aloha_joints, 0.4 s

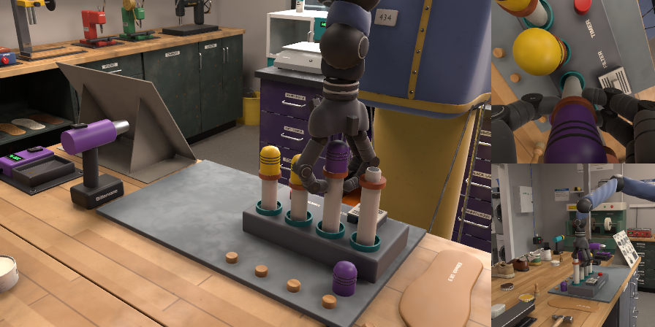R joints 110 7 -114 97 -66 18 28, 725 114 1034, -1 1 -100, -87 49 1, 23, tips 0 -25 157, 15 20 159, -15 20 160. Torso joints 756. Base. Camera 1459 473 1428, -73 -56 -39, -61 79 0
[1.926, 0.130, -1.996, 1.695, -1.147, 0.313, 0.492, 0.15, 0.000, -0.025, 0.157, 0.015, 0.020, 0.159, -0.015, 0.020, 0.160, 0.756, 0.000, 0.000, 0.000]

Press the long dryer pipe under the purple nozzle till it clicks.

[1.932, 0.129, -1.993, 1.700, -1.156, 0.309, 0.498, 0.05, 0.000, -0.008, 0.149, 0.015, 0.002, 0.151, -0.015, 0.003, 0.151, 0.755, 0.000, 0.000, 0.000]
